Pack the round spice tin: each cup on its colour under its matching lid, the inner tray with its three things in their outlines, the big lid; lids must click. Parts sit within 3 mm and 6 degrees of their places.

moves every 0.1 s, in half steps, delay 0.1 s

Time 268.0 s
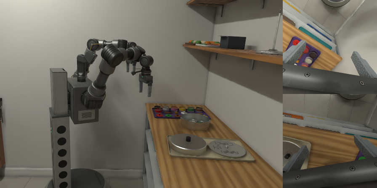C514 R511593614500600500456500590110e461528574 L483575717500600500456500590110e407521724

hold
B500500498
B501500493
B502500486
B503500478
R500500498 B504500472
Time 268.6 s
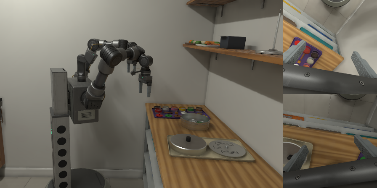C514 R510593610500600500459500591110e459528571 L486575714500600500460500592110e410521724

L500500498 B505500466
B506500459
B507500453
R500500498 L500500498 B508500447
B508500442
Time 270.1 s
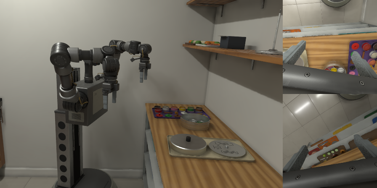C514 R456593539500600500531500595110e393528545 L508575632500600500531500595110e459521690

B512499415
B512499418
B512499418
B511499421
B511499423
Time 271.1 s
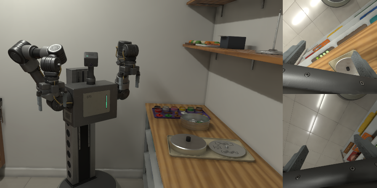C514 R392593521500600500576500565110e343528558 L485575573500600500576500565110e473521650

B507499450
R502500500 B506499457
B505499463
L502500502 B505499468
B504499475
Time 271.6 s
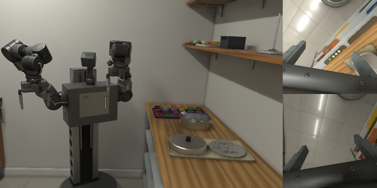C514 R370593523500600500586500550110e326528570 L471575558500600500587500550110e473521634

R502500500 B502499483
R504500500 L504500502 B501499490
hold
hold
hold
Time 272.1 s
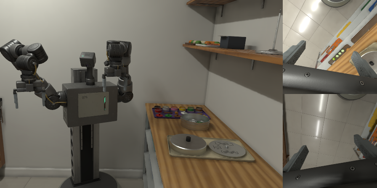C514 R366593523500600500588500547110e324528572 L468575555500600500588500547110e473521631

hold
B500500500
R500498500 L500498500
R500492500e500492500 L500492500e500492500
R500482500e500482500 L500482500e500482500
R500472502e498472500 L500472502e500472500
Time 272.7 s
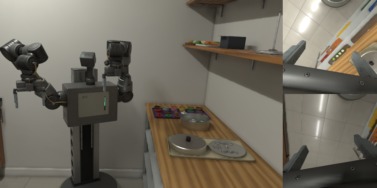C514 R366592523500600500588500547110e324528572 L468574555500600500588500547110e473521631

R500464502e498464500 L500464502e500464500
R500458502e500458500 L500458500e500458500
R500450500e504452502 L502450500e498454500
R502442500e508448504 L502444500e496454500
R502442500e506448504 L500444500e496454500
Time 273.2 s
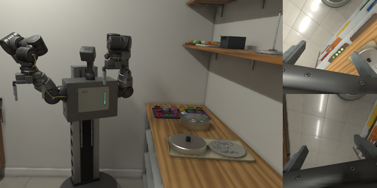C514 R366582523500600500588500547110e325519572 L468564555500600500588500547110e472512631

R500452500e502454500 L500450500e500454500
R498456500e498456500 L500456500e500454500
R500456500e498456500 L500456500e500454500
R500454500e500454500 L500454500e500454500
R500456500e498456498 L500456502e500454500
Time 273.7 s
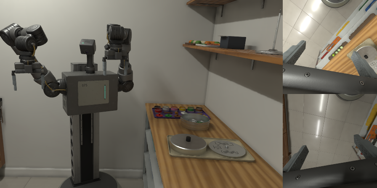C514 R366568523500600500588500547110e325504573 L468550555500600500588500547110e472498631

R500454500e500454500 L500454502e500454500
R500456500e498454500 L500456500e502454500
R500454500e500454500 L500454500e500454500
R500454500e498454500 L500456500e500454500
R500452502e500454500 L500452500e500454500
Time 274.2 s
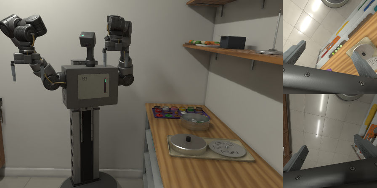C514 R366557523500600500588500547110e325493573 L468539555500600500588500547110e472487631

R500454502e500454500 L500454500e500454500
R502454500e500454500 L500452500e500454500
R502456500e500454500 L500456502e500454500
R500454500e500454500 L500454500e500454500
R500456500e498456500 L500456500e502454500
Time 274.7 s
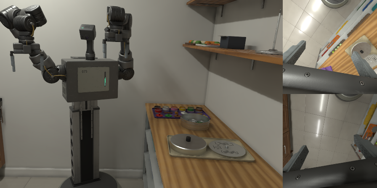C514 R367547523500600500588500547110e325484573 L468529555500600500588500547110e472478631

R500454500e498454500 L502454500e500454500
R500452500e500452500 L502452502e500454500
R500452502e500454500 L500452502e500454500
R500454500e500454500 L500454500e500454500
R500456500e498456500 L500456500e500454500
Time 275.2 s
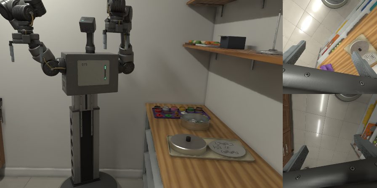C514 R366534523500600500588500547110e325470573 L468516555500600500588500547110e472464631

R500454500e500454500 L500454500e500454500
R500454500e500454500 L500454500e500454500
R500454500e500454500 L500454500e500454500
R500456502e498456500 L500456502e502454500
R500460502e496458496 L500462502e502454500
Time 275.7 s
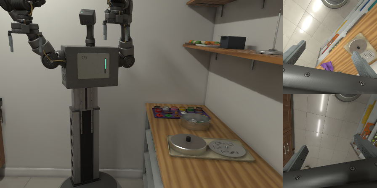C514 R366523523500600500588500547110e325459573 L468505555500600500588500547110e472453631

R500468500e492462494 L500468500e506456500
R500478500e494472496 L500478500e504468500
R502486500e498486498 L502486500e502484500
R502494500e502496500 Le500496500
hold
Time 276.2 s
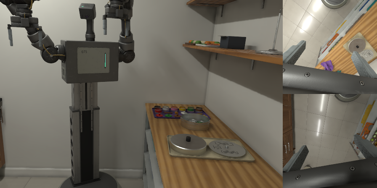C514 R366518523500600500588500547110e324453572 L468500555500600500588500547110e473446631

L500498500
hold
hold
L500500500500454500460
L500500500500408500460
L500500500500384500460
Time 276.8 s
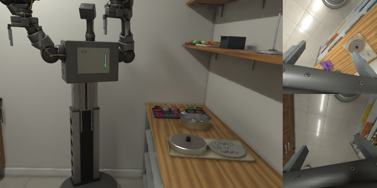C514 R366518523500600500588500547110e324453572 L468500555500600500578500562103e472447630

L500498500500380500460
L500500500500380500460
L498500500500382500460
L500500502500380500500
L500498502500380500500
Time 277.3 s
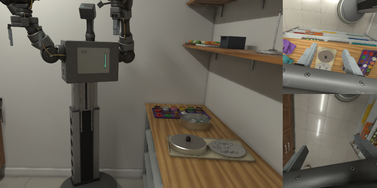C514 R366518523500600500588500547110e324453572 L468500555500600500488500599046e470449626

L500500500500380500500e484510484
L500500500500382500500e490506492
L500500500500382500500e494502498
L500500502502380500500e498500500
L500500502502380500500e500498502
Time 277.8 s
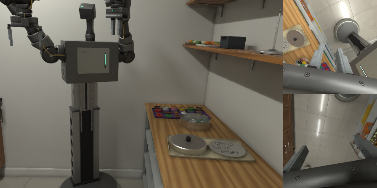C514 R366518523500600500588500547110e324453572 L468500555500600500409500541030e468450623

L502500502500380500500e498500500
L502500500500380500500e498502498
L500500500500388500500e498500498
L500498500500424500500
hold
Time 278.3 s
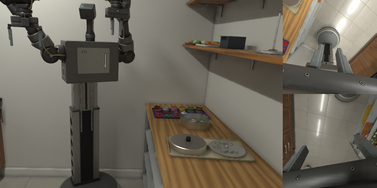C514 R366518523500600500588500547110e324453572 L468500555500600500415500447030e468450623

hold
hold
L514504512500492500500e522490514
L530514523502480500500e548486523
L545538535502470502500e591486524
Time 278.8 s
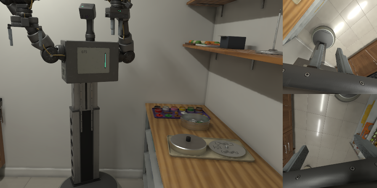C514 R366518523500600500588500547110e324453572 L469501556500600500421500439030e472449625

L553562541502464502500e626496521
L557576545502460504500e646508517
L557578543502458504500
L555578543502458504500
L553578543502458502500
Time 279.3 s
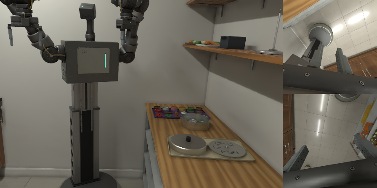C514 R367518523500600500588500547110e324453572 L482517566497600501445499417030e505452629

L553578545504458502500
L555576545502458504500
L555578545502458504500
L557578545502458504500e587548532
L557576545502460504500
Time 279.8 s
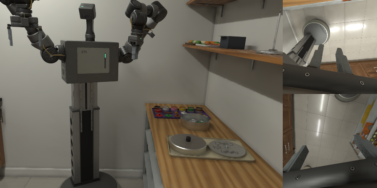C514 R366518523500600500588500547110e324453572 L494534576494600501474499403030e527462633

L557576545500458504500
L555574545500460504500
L557574547500458504500
L557572547500460504500
L559574547500458504500e557554553
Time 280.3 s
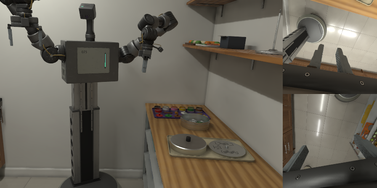C514 R366518523500600500588500547110e324453572 L510555588490599498513499401030e549479645

L559572547500458504500
L559570549500458502500
L561568549498460502500
L563568549498460502500
L563568551498460504500
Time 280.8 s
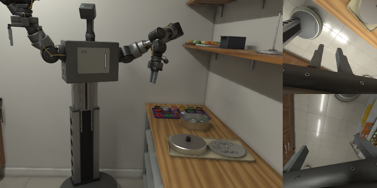C514 R366518523500600500588500547110e324453572 L525573600488599493546500411030e562494661

L563566551498460504500
L565562551498458502500
L565560553498458502500
L567560553498458502500
L567558555498460502500
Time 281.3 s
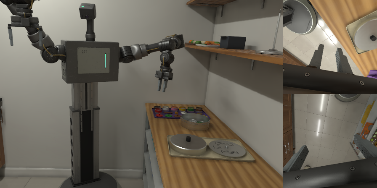C514 R367518523500600500588500547110e324453572 L541589613488598487575500433030e567512681

L569554556496460500500
L571554558496458500500
L573552558498458500500
L573548558498458500500
L573544558496458500500
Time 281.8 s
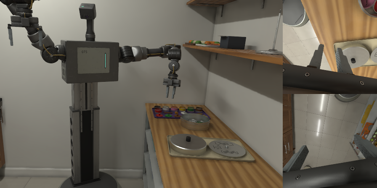C514 R367518524500600500588500547110e324453572 L558602627493598481593500463030e565529701

L573540558496458500500
L575536560496460500500
Re500500500 L577534562496460500500e473526553
L579532562496458500500
L581528564496458498500
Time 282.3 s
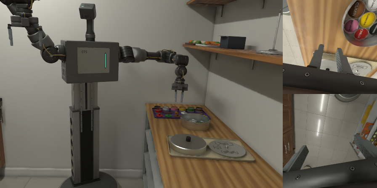C514 R367518523500600500588500547110e324453572 L575611640498597477600500494030e559538713

L581522562496458498500
L579520564496458498500
L581518564496458498500
L581516564498458498500e488512516
L583512564498460498500e492514508
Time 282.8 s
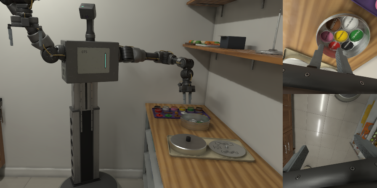C514 R367518523500600500588500547110e324453572 L597617658509596474594500533030e554541722

L581510564498460498500e496508504
L583508564496458496500
L581508564498458496500
L583504564498458496500
L583506564498458496500
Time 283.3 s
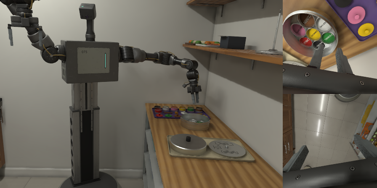C514 R367518523500600500588500547110e324453572 L617620674519596477577500564030e554541722

L581516562498458496500
L575528556498458496500
L569544550498460496500
L559556543498462496500
L541556531498470496500
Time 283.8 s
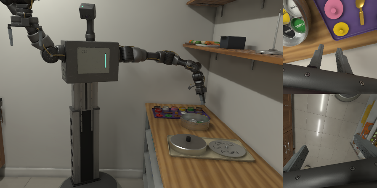C514 R367518524500600500588500547110e324453572 L635627689528595483550500586030e560538712

L522546516500478496500
L508530506500488498500
hold
hold
hold
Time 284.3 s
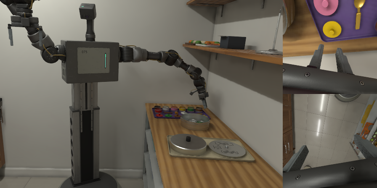C514 R367518523500600500588500547110e324453572 L640635692531594487538500592030e562538707

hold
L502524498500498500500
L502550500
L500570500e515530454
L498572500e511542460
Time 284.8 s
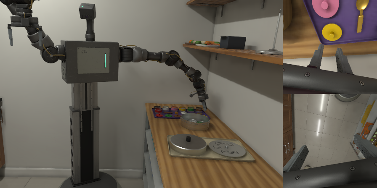C514 R366518523500600500588500547110e324453572 L640642692532594487537500593030e564540702

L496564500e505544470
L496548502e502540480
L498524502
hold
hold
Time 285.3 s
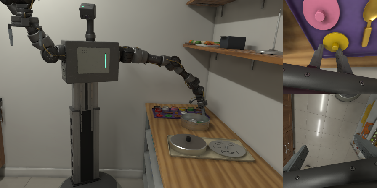C514 R367518524500600500588500547110e324453572 L640652692532594487537500593030e565548697

hold
hold
L500480504
L498462508
L490456520
L481466532
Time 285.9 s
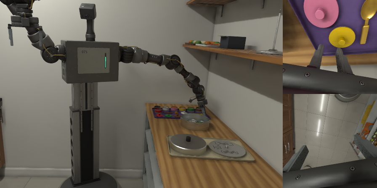C514 R367518523500600500588500547110e324453572 L639648693532594487537500593030e564543702

L481484534
L485498528
L494506514
L498504506
hold
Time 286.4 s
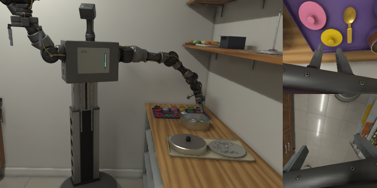C514 R367518524500600500588500547110e324453572 L636645699532594487537500593030e562541707

hold
hold
L500516502
L500532502
L500538500
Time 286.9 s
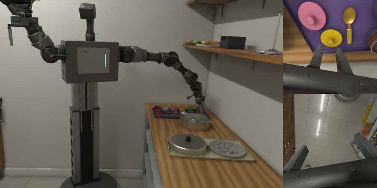C514 R366518524500600500588500547110e324453572 L636647699532594487537500593030e563543705

L500532500e500526486
L500518500
hold
hold
hold
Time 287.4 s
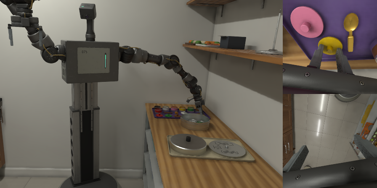C514 R367518523500600500588500547110e324453572 L636652699532594487537500593030e563546703

hold
L500500500500500500470
hold
hold
hold
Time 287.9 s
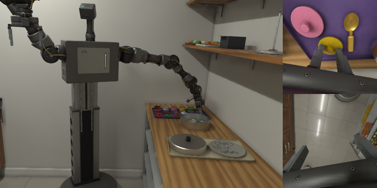C514 R367518523500600500588500547110e324453572 L636652699532594487537500593016e563546703

hold
hold
L498486502
L494462504
L478440518
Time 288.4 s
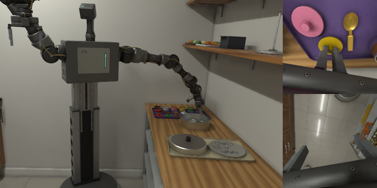C514 R367518523500600500588500547110e324453572 L636649700532594487537500593012e563544705

L453432535
L431440554
L419456564
L412474570
L412484570
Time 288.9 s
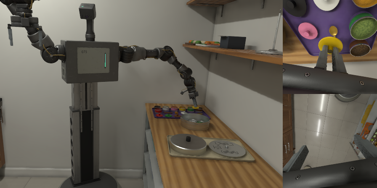C514 R366518524500600500588500547110e324453572 L620637712532594487537500593012e551529727

L417492566e441466565
L423496562e447472553
L435504551e459484539
L451512539
L474516521
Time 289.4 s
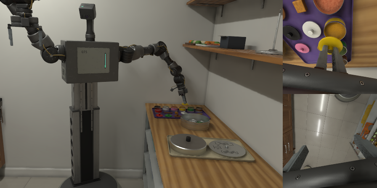C514 R366518524500600500588500547110e324453572 L602637726532594487537500593012e539523738

hold
hold
L500500500
hold
hold
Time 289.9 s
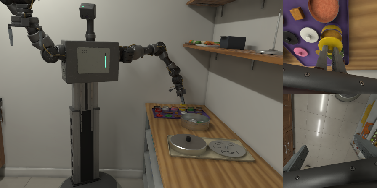C514 R367518523500600500588500547110e324453572 L601638727532594487537500593012e539523739

hold
L500514500
L500528500
L500536498
L500532500
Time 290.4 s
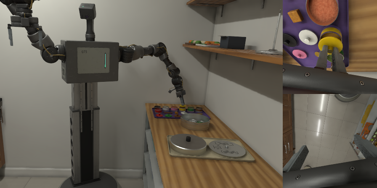C514 R367518523500600500588500547110e324453572 L601643727532594487537500593012e541526738

L502534500
L502534498500502498500
L502532498
L502532498
hold
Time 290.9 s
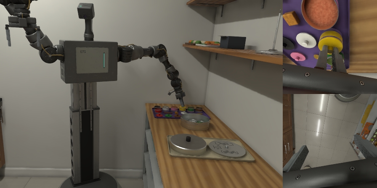C514 R364519523501600500588499547110e324453572 L601645727535593487538499593012e542529737

hold
hold
L500508500
L500480498
L502446482
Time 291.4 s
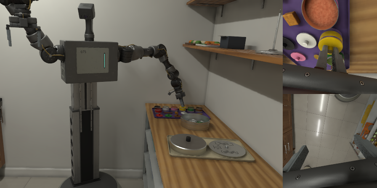C514 R366518523500600500588500547110e324454572 L601644727533594487538500593012e541528737

L505416462500500502500
L501414434
L502428412
L508454396
L514472394
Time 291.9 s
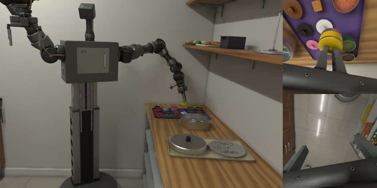C514 R365518523500600500588500547110e324453572 L602627711532594487538499593012e540518737

L516486392
L512488390
L508490388
L507490386
L509496386
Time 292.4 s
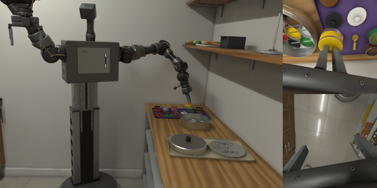C514 R366518524500600500588500547110e324453572 L605624684532594487538500593012e548522729

L512500388
L512502388
L512500392
L510502398
L506504410
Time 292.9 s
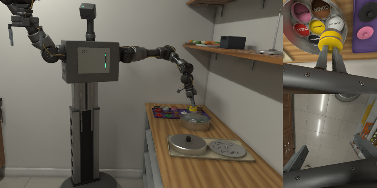C514 R367518524500600500588500547110e324453572 L608624657532594487538500593012e559532714

L503512436
L503520458
L502516480
L500508494
hold
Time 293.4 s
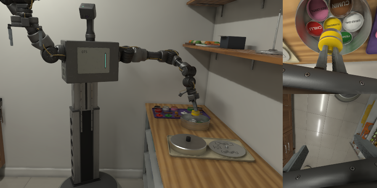C514 R367518523500600500588500547110e324453572 L609627647532594487538500593012e563536706

hold
hold
hold
hold
L504528500
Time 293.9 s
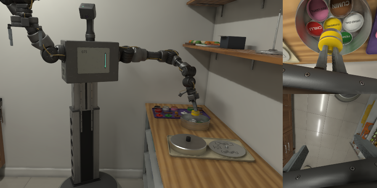C514 R367518523500600500588500547110e324453572 L609627647532594487538500593012e563536706

L506556502
L504574502
L502570500
L498556500
L498540498
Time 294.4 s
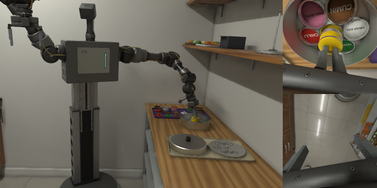C514 R367518523500600500588500547110e324453572 L610642647532594487538500593012e564542702

L498520500
hold
hold
hold
L500504500500500502518
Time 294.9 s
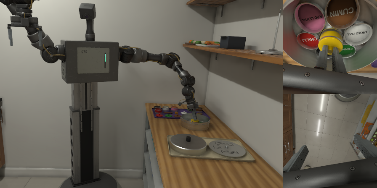C514 R366518523500600500588500547110e324453572 L609645647532594487538500593012e564543701

hold
hold
hold
L500498502
L498478508500498500500
